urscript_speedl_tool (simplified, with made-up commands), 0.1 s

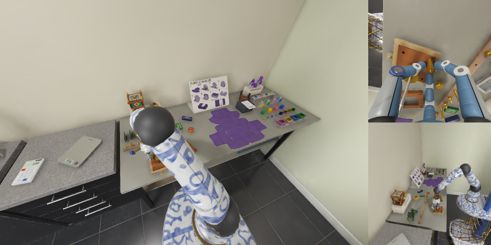R -208 685 410, -2 100 3, -19 -3 98, 21, tips 0 -18 146, 17 10 146, -16 9 147. Base. Camera 759, 0 70 71, 100 0 0

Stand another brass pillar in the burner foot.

speedl(in_tool([-0.009, 0.039, -0.111, 0.00, 0.01, -0.09]), a=5)
rq_move(208)
set_thumb([0.000, 0.000, 0.000])
set_index([0.000, 0.000, 0.000])
set_middle([0.000, 0.000, 0.000])
set_base([0.000, 0.000, 0.00])
